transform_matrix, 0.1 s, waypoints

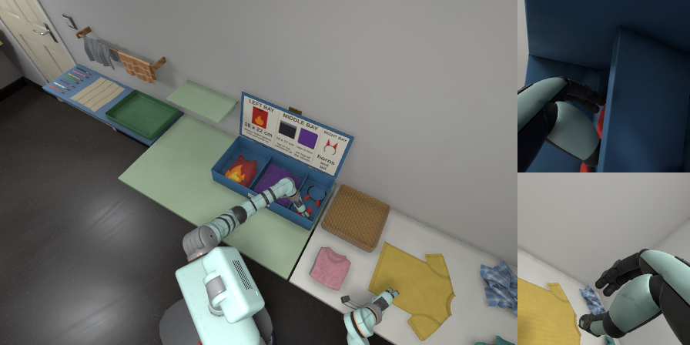R 547 -237 312, 50 0 -87, 87 1 50, 35, tips 12 16 105, 18 63 106, 3 63 105. L 601 280 23, 40 -1 -92, 1 100 0, 71, tips 13 1 105, 17 -83 105, 3 -82 105. Base. Camera 60 -181 1385, 28 48 -83, 87 -49 1
right matrix: -0.007 0.866 0.501 0.547 1.000 0.006 0.003 -0.237 0.000 0.501 -0.866 0.312; gripper: 0.035; thumb: 0.012 0.016 0.105; index: 0.018 0.063 0.106; middle: 0.003 0.063 0.105
left matrix: -0.916 0.009 0.401 0.601 0.007 1.000 -0.006 0.280 -0.401 -0.002 -0.916 0.023; gripper: 0.071; thumb: 0.013 0.001 0.105; index: 0.017 -0.083 0.105; middle: 0.003 -0.082 0.105
base: 0.000 0.000 0.000

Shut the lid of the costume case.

right matrix: -0.015 0.870 0.492 0.547 1.000 0.012 0.008 -0.237 0.001 0.492 -0.870 0.312; thumb: 0.013 0.015 0.105
left matrix: -0.914 0.000 0.405 0.601 0.002 1.000 0.005 0.281 -0.405 0.005 -0.914 0.025; gripper: 0.081; thumb: 0.013 0.007 0.104; index: 0.017 -0.086 0.105; middle: 0.004 -0.086 0.105
